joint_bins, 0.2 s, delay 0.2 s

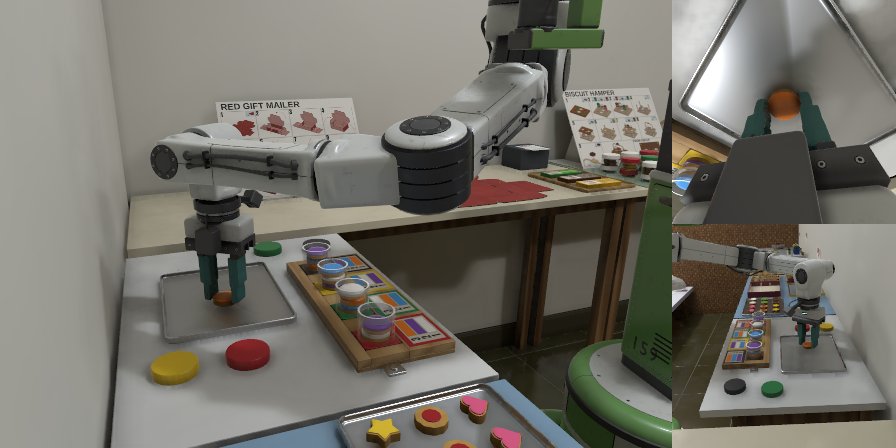R joints -49 75 89 87 -75 -90 -100, 835 21 27, 0 0 -100, 88 -48 0, 37. Torso joints 337. Base. Camera 811 800 372, -19 -94 -30, -98 20 -1

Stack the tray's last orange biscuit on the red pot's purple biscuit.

106 129 128 151 126 123 130 94 128 128 128 128
